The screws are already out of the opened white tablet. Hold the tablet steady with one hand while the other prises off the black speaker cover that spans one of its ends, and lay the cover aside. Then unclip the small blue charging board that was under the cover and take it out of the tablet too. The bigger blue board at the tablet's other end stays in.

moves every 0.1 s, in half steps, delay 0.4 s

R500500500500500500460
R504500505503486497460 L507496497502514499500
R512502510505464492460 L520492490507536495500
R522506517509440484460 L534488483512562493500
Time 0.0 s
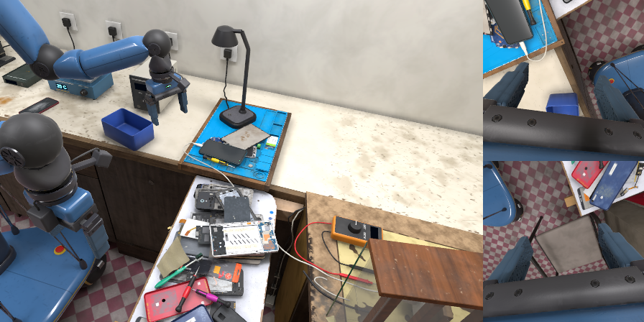C541 R440635339503600501591497458094e364602354 L458653469509600499424506435094e376614470

R531508525510416475460 L547482478518584491500
R535504530509404467469 L556476472524598491500
R535500531505404464500 L556474468527602492500
R534496532501406459500 L555474464528602494500
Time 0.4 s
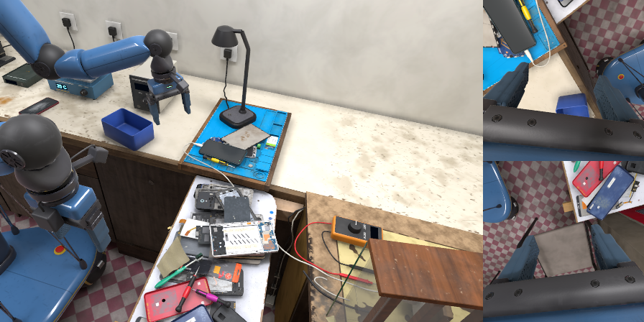C541 R442635341509599507598493482062e363603354 L463652467511599502410511457094e378613469

R532492533500408455500 L553472465529602493500
R531488531496412450500 L552470463532602494500
R530484529493416447500 L551468459535602497500
R530480527489422444500 L548466458538600498500
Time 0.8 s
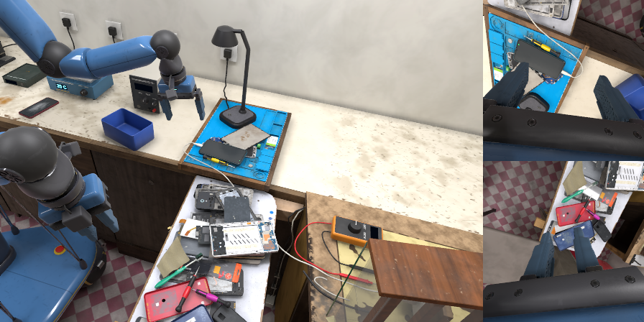C541 R449636347522595521585470543031e362604353 L474647461520598508405518524094e384610466

R529476525485424439500 L548464456540598498500
R528472524484428435500 L547462454542598499500
R527470522481434434500 L544460453545598500500
R524468519478440431500 L541458450547598499500
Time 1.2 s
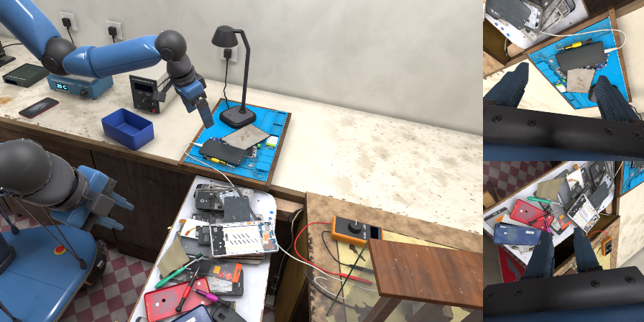C541 R457632355539583540517451585031e360605352 L487640452532594513459501591094e392604459

R523464515475444428500 L540458448549596500500
R521460511472450427500 L537456445554594501500
R522460507470456426500 L536454443556592500500
R520458501467462425500 L534454442558592501500
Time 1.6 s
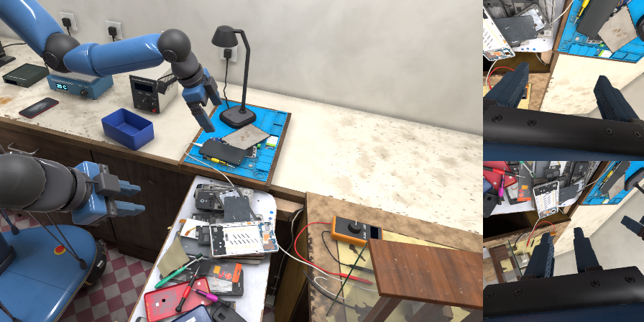C541 R463626360553566554451471583031e358606351 L497631441543589516531468589094e397598453

R516458498465468424500 L531452441560590501500
R516456496462474422500 L530450437562588500500
R516454492460480423500 L528448438565586501500
R514454486459486426500 L523446438566586500500
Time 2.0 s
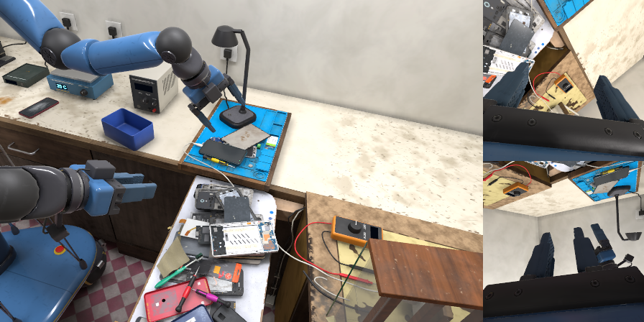C541 R468617361564545562424525561031e356607350 L505621429554582518577443528094e401592446

R510456481457492426500 L520446435568584500500
R509458477456498429500 L518446435570580499500
R508460476457504433500 L516448434570574497500
R506466476464506445500 L512456446559560497500
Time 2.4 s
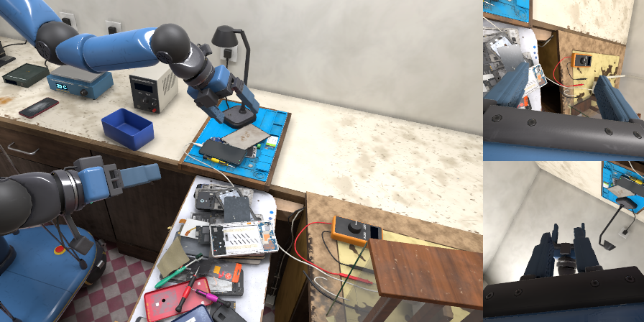C541 R471609360573526563442573537031e354608350 L511612417564575517574447458094e403587441

R504476481473506463500 L507466461542544499500
R502486489483504479500 L502480478525526499500
hold
hold
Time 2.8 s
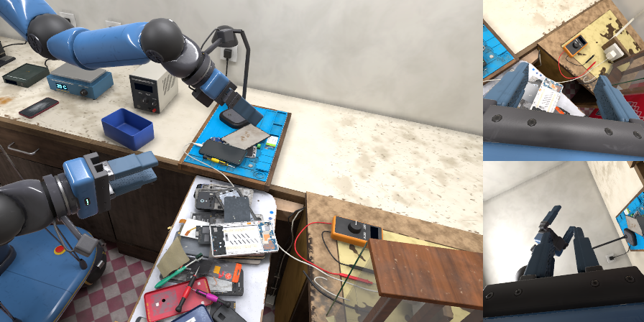C541 R473599354581503558492600506031e352610349 L515599401574566514528489405094e404579432

L501500502
hold
hold
R498500501 L498502501
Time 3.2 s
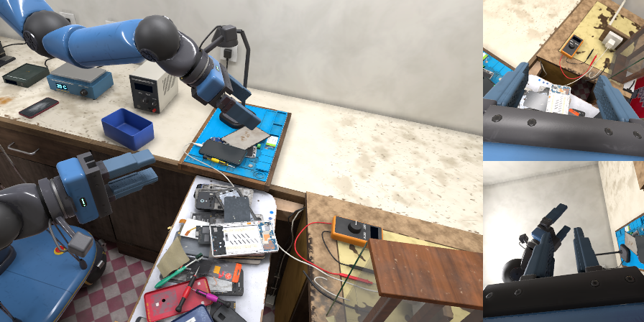C541 R474597353583499556502600499031e352610349 L516597399575564513517500401094e404578431

R498506501e498510501 L498508501e500510500
R500516500e500518500 L500516500e500518500
R500526500e500526500 L500524500e500526500
R500532500e500532500 L500530500e500532500
R500538500e498538501 L500540500e500538500
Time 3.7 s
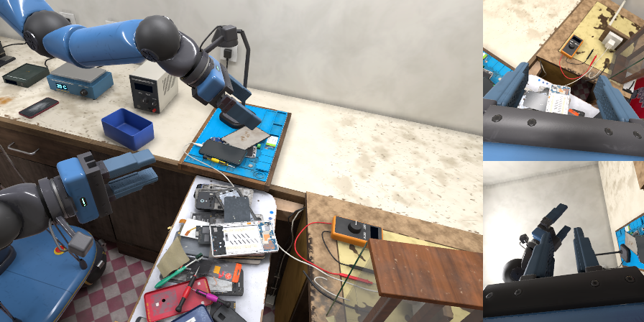C541 R474598353583499556502600499031e352610349 L516597399575564513517500401094e404578431

R500544500e498542501 L500546500e498542501
R500550500e498542501 L500548500e498544501
R500546500e498542501 L500546500e498544501
R500544500e498542501 L500544500e498544501
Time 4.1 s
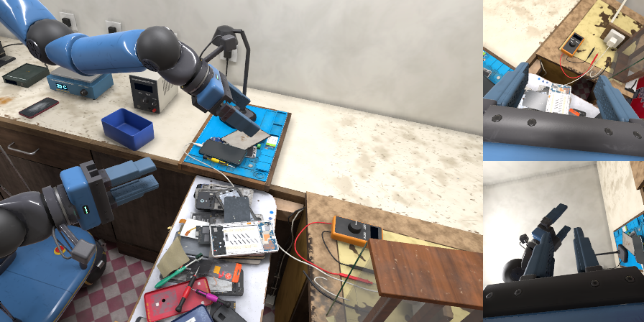C541 R474603353583499556502600499031e352615349 L516603399575564513517500401094e404583431

R498540501e498542501 L498540501e500542500
R498540501e498542501 L498540501e500542500
R500540500e500542500 L500540500e500542500
R500542500e500542500 L500542500e500542500
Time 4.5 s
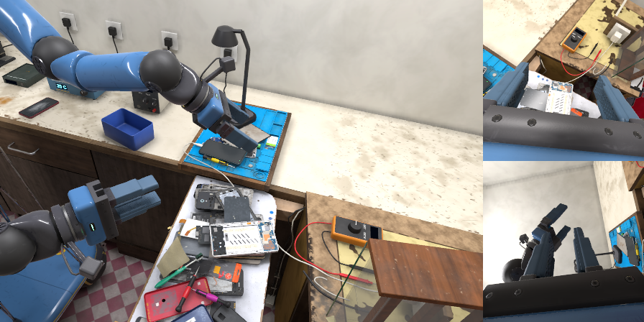C541 R474615353583499556502600499031e352627349 L516614399575564513517500401094e404595431

R500540500e500542500 L500538500e500542500
R500540500e498542501 L500540500e500542500
R500542500e498542501 L498542501e500544500
R498540501e498542501 L498540501e500542500
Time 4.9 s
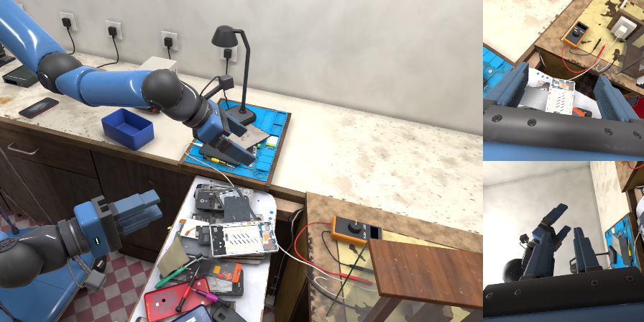C541 R474624353583499556502600499031e352636349 L516624399575564513517500401094e404604431

R498542501e498542501 L500540500e500542500
R500540500e500542500 L500540500e500542500
R500540500e500542500 L500542500e500542500
R500542500e498542501 L500542500e500542500
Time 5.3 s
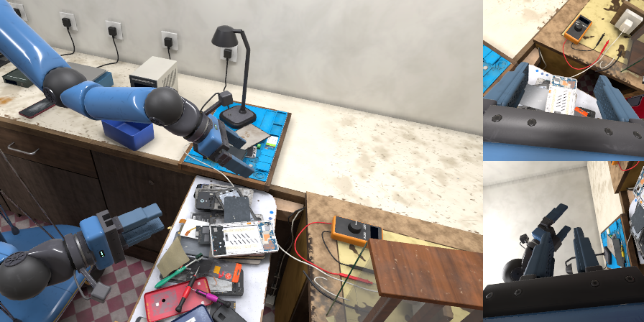C541 R474633353583499556502600499031e352645349 L516633399575564513517500401094e404614431

R500540500e498542501 L500538500e500542500
R500542500e498542501 L498540501e500544500
R498542501e498542501 L498542501e498544501
R498540501e498542501 L500542500e500542500
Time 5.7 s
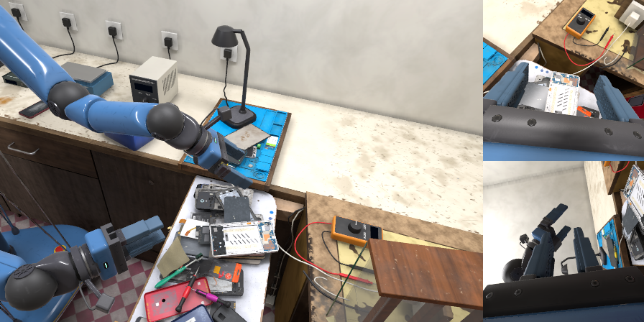C541 R474643353583499556502600499031e352655349 L516643399575564513517500401094e404623431

R500540500e500542500 L500540500e500542500
R500540500e500542500 L500540500e500542500
R500540500e500542500 L500542500e500542500
R500540500e498542501 L500540500e500542500
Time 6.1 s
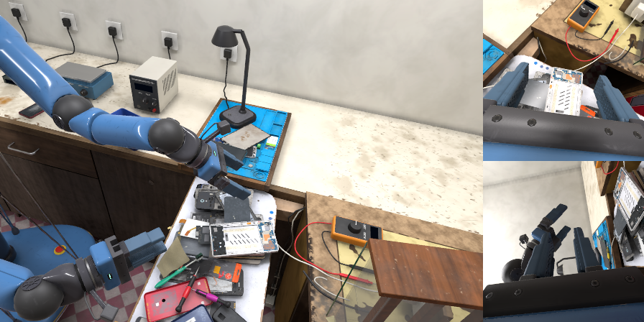C541 R473652353583499556502600499031e351664349 L516652399575564513517500401094e404632431

R500542500e498542501 L498540501e500544500
R500538500e498542501 L498538501e500542500
R498532501e500542500 L500534500e500540500
R498524501e500536500 L500524500e502534499
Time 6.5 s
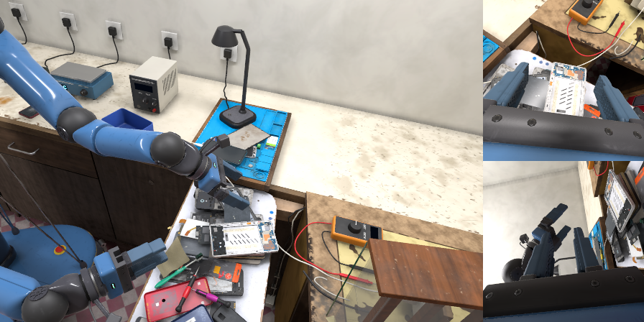C541 R474661353583499556502600499031e352673349 L516661398575564513517500401094e404642431

R500516500499500498500e500524500 L500516500e500522500
R500508500 L500508500
hold
hold
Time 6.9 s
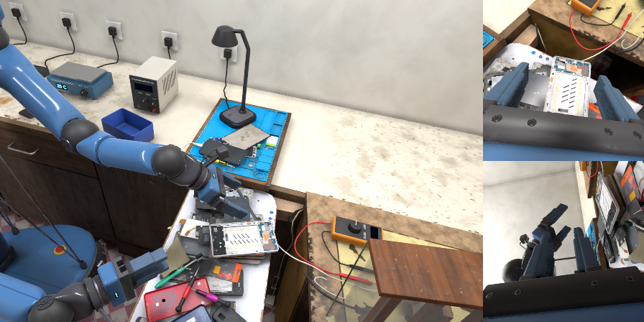C541 R473669353583499556502600499031e352682349 L516669399575564513517500401094e404650431

hold
hold
L501512504500500500460
L503524507500502500460
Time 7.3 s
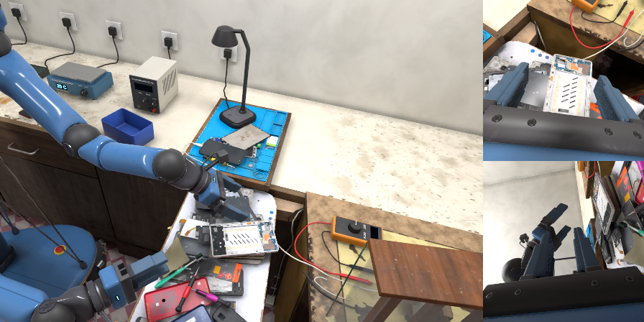C541 R474671353583499556502600499031e352683349 L516670398575564513517500401094e405651431

L506534511502502499460
L507538512502500499460
L506538511500500500460
L506540511500502500471
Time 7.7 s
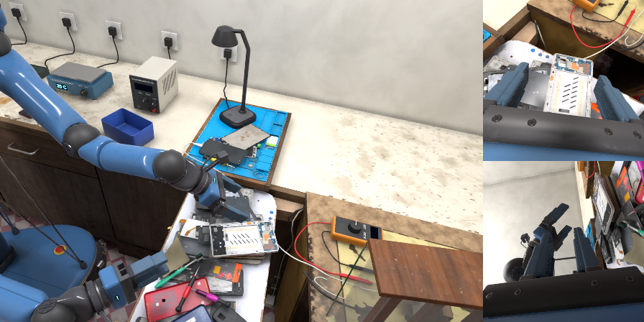C541 R474671353583499556502600499031e352683349 L516673399575564512516500401086e404652431

L506540511
L507540512
L507538512501500502500
L506538511
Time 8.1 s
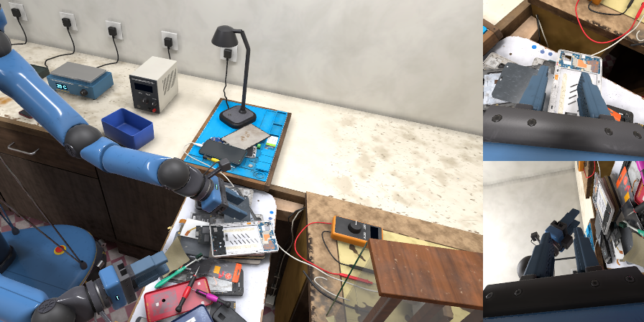C541 R474671353583499556502600499031e352683349 L518682402576564513516501401029e404654433

L505532507
L502528506
L501524504
L501520502
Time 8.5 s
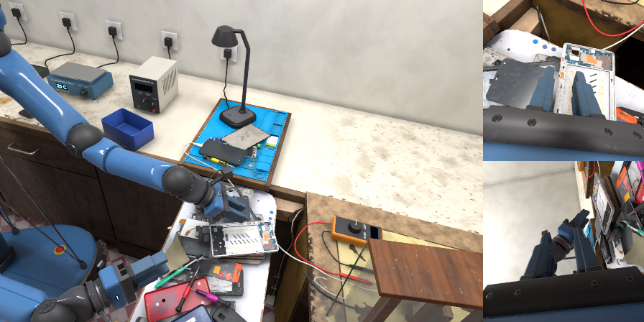C541 R474671353583499556502600499031e352683349 L519690404575565513515501401028e405654434

L500512500
L498508501
hold
hold
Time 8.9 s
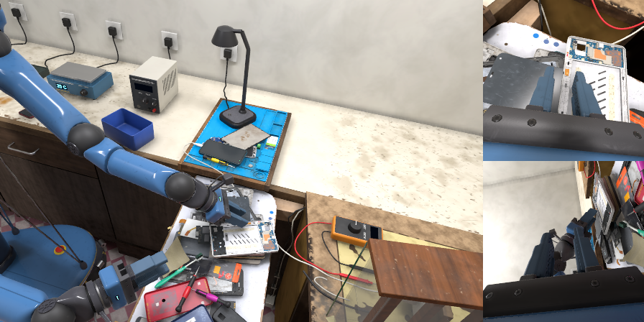C541 R474671353583499556502600499031e352683349 L520696405575565513515502401028e405653435

L499500498500502500472
hold
hold
hold
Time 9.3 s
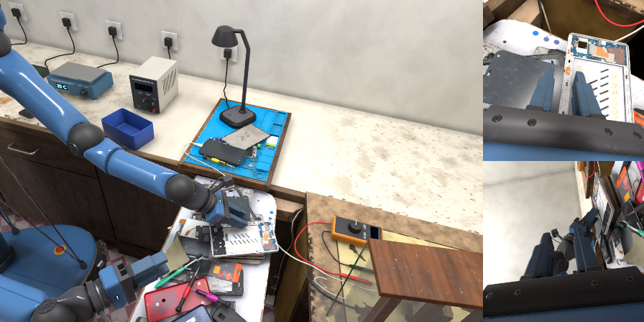C541 R474671353583499556502600499031e352683349 L520697405575565513515501401028e405654435

hold
hold
hold
hold
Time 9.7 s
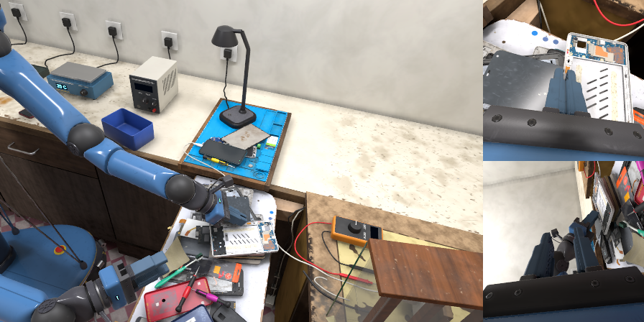C541 R474671353583499556502600499031e352683349 L520697405575565512515501401002e405654435

R502504499501498502500 L498488501
R504510499501496504500 L494476500
R505514496500496504500 L485460495
R505516496500496506500 L474450488500502500500
R505516496500494506500 L460448473500510500500
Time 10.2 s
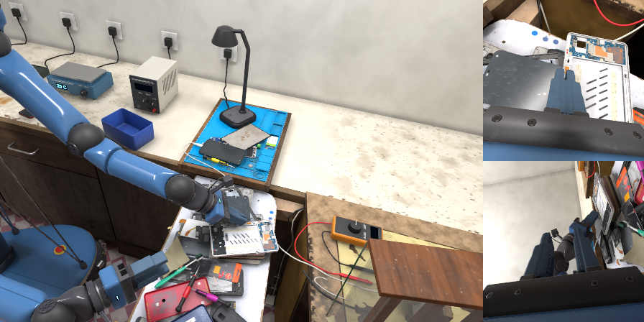C541 R474672353582499557502600499031e352683349 L520697405575565512515502401002e405654435

R503514497501494504500 L451450455499518503500
R503510497501496504500 L443456440497526503500
R501508497 L438462432495532504500
L438468432497534503500
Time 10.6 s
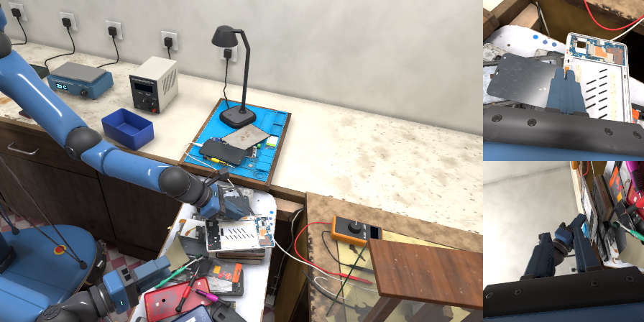C541 R475675352580502560498600499031e355681347 L514687402575565509511502401002e401660435

L442470438498532501500
L456480457498524501500
L472486472498516501500
L487494488
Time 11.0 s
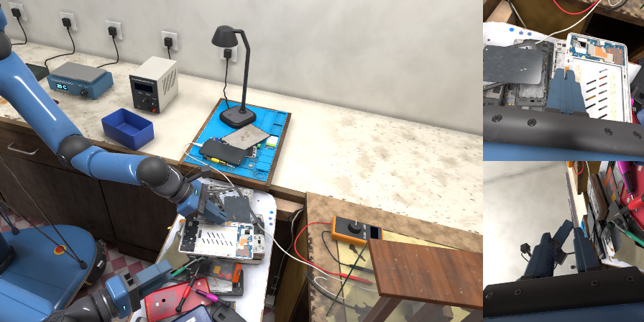C541 R476677351579503561496600500031e356680346 L501679388574567491488499401002e394666434

hold
hold
L500498500
hold
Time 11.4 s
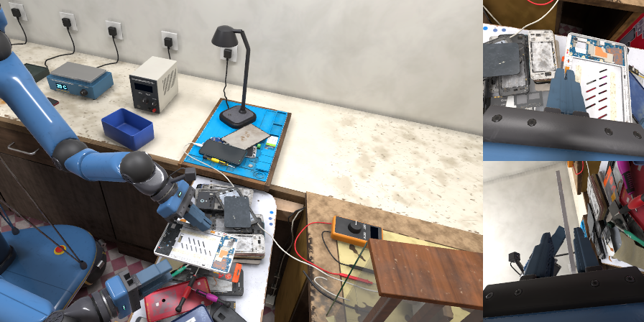C541 R475677351579503561496600500031e356680346 L495676381572567481476499403002e392668433

R500500500
R506500504
R515502511502500499500
R522502517
R524502519502500499500
R524502519
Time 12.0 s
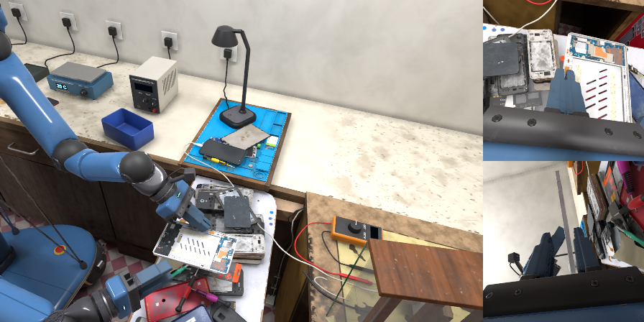C541 R476677351579503561496600500031e356680346 L494676381572567481476499403002e392668433

R522500519
R518498514
R512500510
R507498506
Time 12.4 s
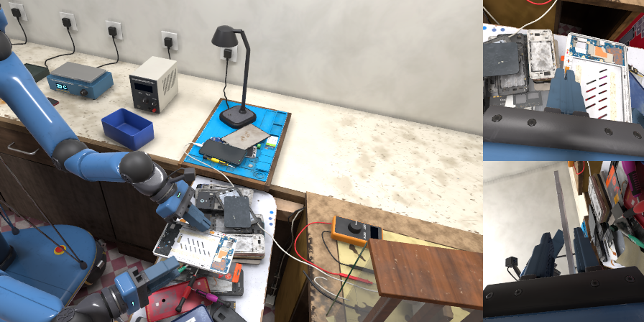C541 R481678355579502562496600501031e360678347 L494676381572567481476499403002e392668433

hold
hold
R500500500500500500470
hold
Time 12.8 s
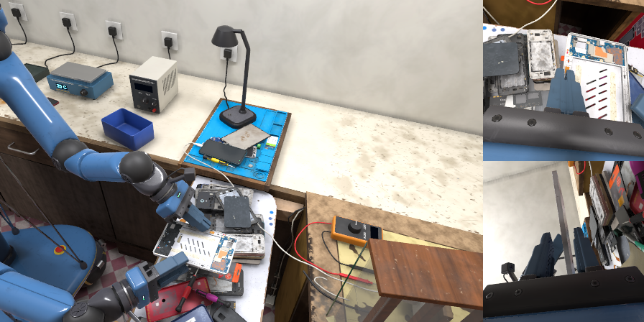C541 R484678358579502562496600501031e362676348 L494676381572567481476499403002e392668433

hold
hold
hold
hold
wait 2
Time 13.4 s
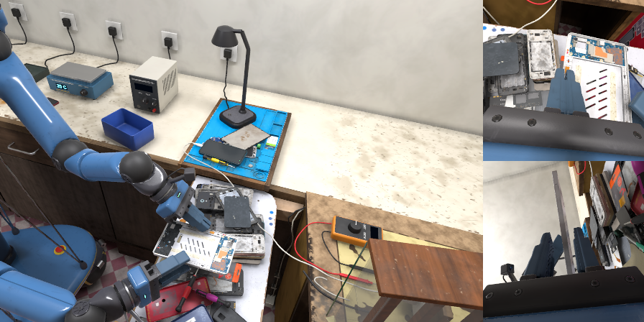C541 R485678358579502561496600501028e363676348 L494676381572567481476499403002e392668433

hold
hold
hold
hold
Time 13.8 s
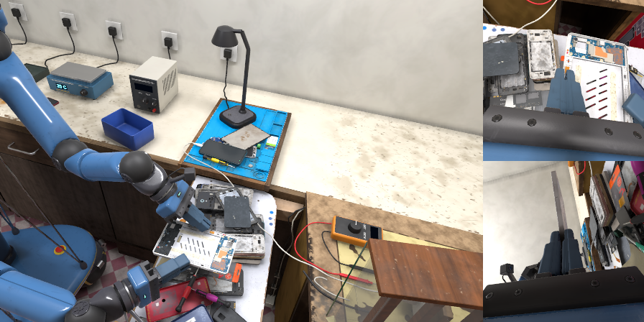C541 R484678358579502561496600501006e363676348 L494676381572567481476499403002e392668433

R498496501
hold
hold
R498498501502500499500 L500500500500500500518
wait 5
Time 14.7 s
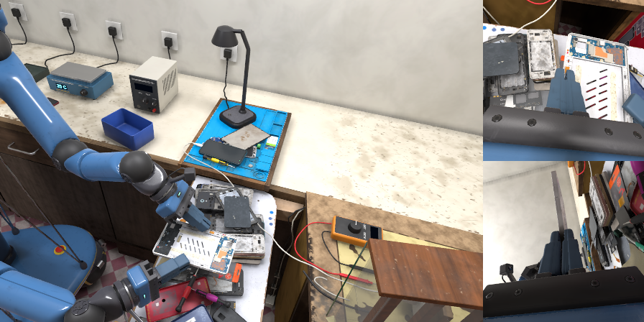C541 R484678358579503561496600501006e362676348 L494676381571567481476499403002e392668433

L498496501499500498516
L496484500
L494472500502500499500
R500498500 L489464500500496504500
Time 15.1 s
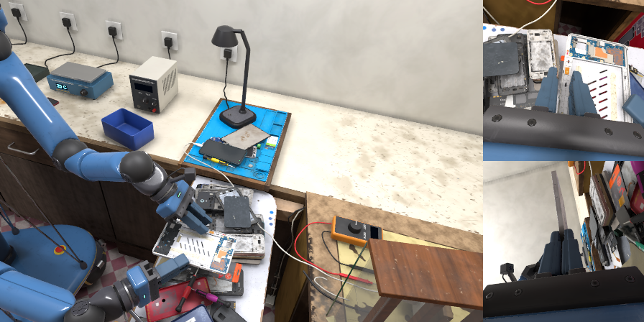C541 R484678358579502561496600501006e362676348 L494676381571567481476499403020e392668433

L487468499496490512500
L484482497488478526500
L479494495481466539500
L478500493477460545500
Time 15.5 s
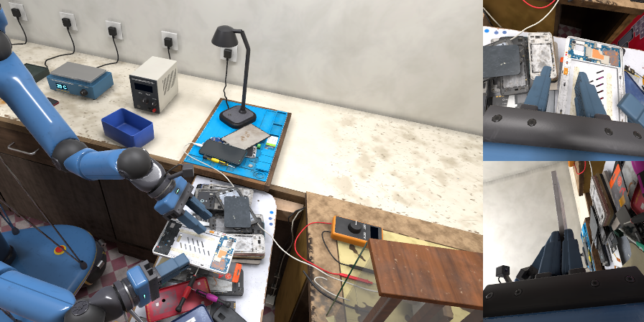C541 R484678358579502561496600501006e362676348 L493672381572567482476499403036e392667433

L476502494475458546500
L476502492477460545500
L475500490477460545500
L475498490477460545500
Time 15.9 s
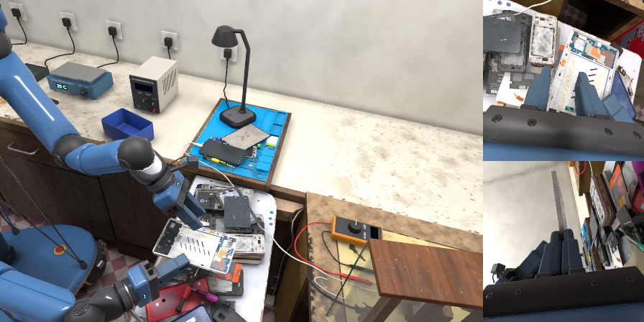C541 R484678358579502561496600501006e362676348 L489669380555582486502482402036e398657428

L475498490477460545500
L476498488477460545500
L476498488477460545500
L476496488477462547500
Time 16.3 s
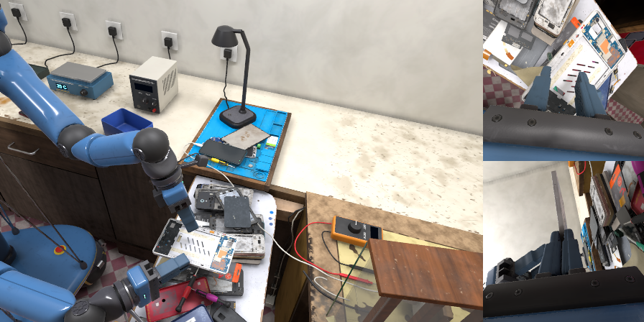C541 R484678358579502561496600501006e362676348 L484669378529594483540472413036e405647427

L476496488477462547500
L476494488477460545500
L478494487477460545500
L480494486477460547500
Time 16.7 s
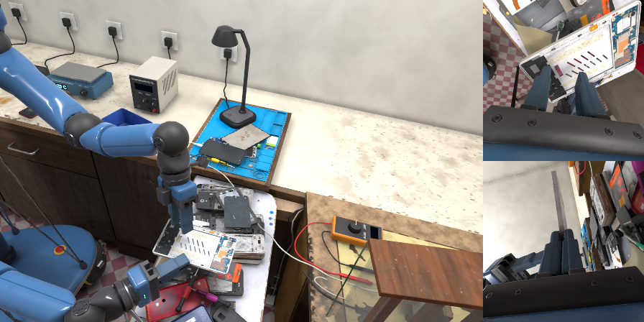C541 R484678358579502561496600501006e362676348 L478669375503596471573478435036e411638429

L482496487480462544500
L486504490486474531500
L492512495492486518500
L495514498497494508500
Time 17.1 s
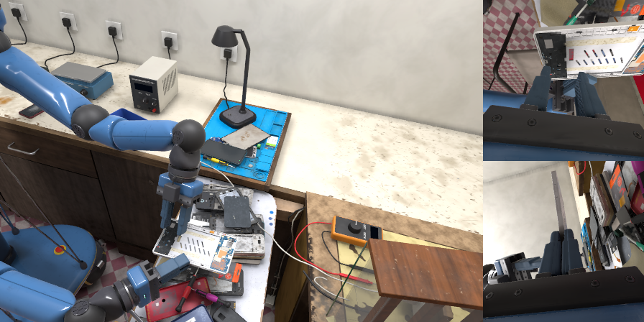C541 R484678358579502561496600501006e362676348 L474668372482586452593499463036e414636434

L497512499498498501500
hold
hold
hold
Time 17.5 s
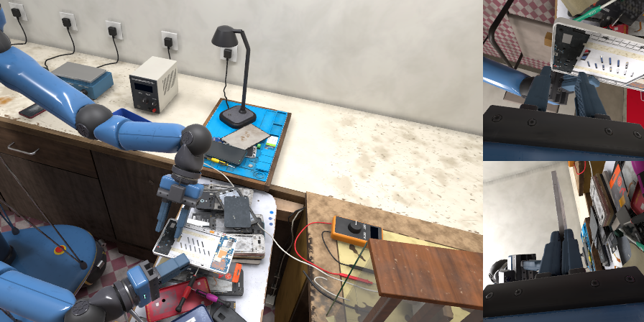C541 R484678358579502561496600501006e362676348 L472670370476579443596512476036e414638436

hold
hold
L498498501
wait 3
L500504500502500506500
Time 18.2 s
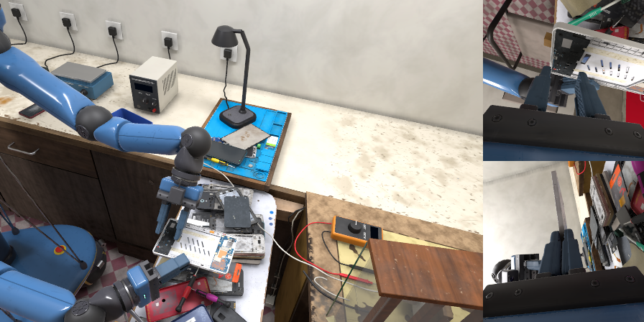C541 R484678358579502561496600501006e362676348 L472671370476578443596511476036e414639436

L500508500504500509500
L500512500504500509500
L500512500504500509500
L500508500504500509500
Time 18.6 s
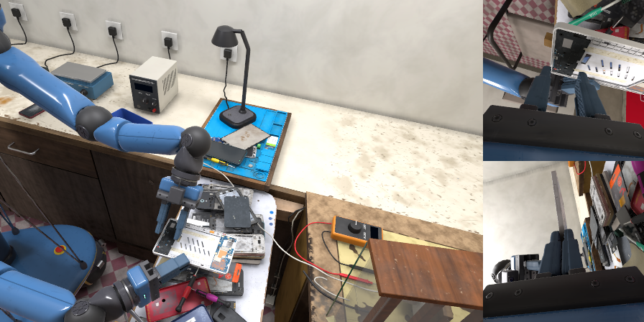C541 R484678358579502561496600501006e362676348 L472671370475578443596513476036e414638436

L500504500503500507500
L498502501501500504500
hold
L496500501
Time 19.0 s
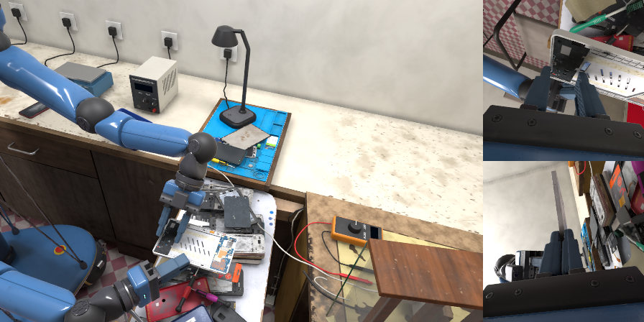C541 R484678358579502561496600501006e362676348 L472674370469578445595521476036e417629435

L493498503
hold
L494500500
L496500500499500498500
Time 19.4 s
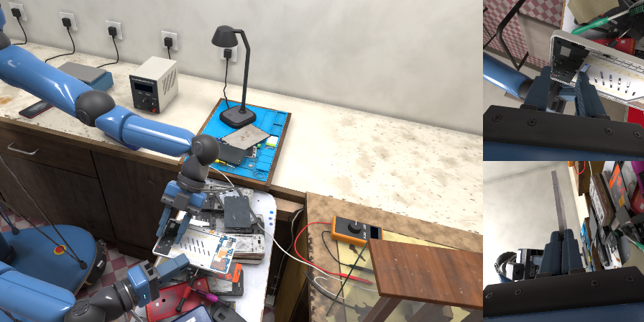C541 R484678358579502561496600501006e362676348 L471674370468577446594523476036e417627435

L496498500497500493500
L496496501495500487500
L494496502495502481500
L494494500494502472500
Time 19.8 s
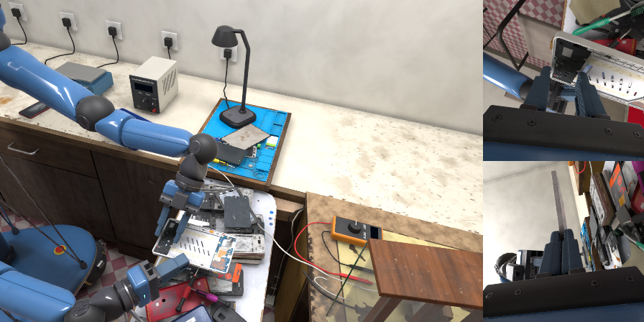C541 R484678358579502562496600501006e362676348 L471674370468578446595522476036e417631435

L494496500492500469500
L494498500490500469500
L494500502492502473500
L498500501494502483500
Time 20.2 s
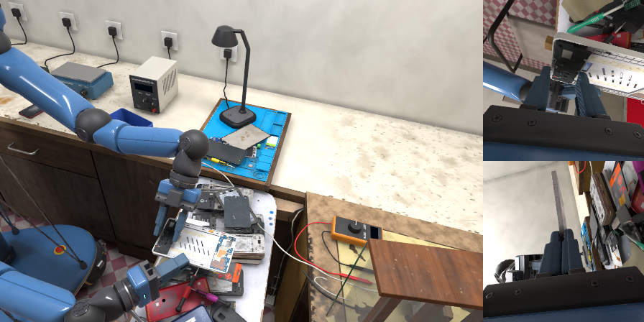C541 R484678358578502562496600501006e362676348 L470673370481580443597506475036e411646437

L500500500
hold
hold
L500498500500500500510
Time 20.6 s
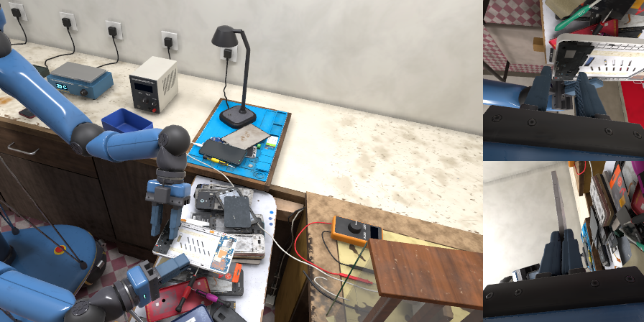C541 R484678358579502561496600501006e362676348 L469673370496579438596486475036e405657438

hold
hold
hold
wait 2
L498500501501500502500
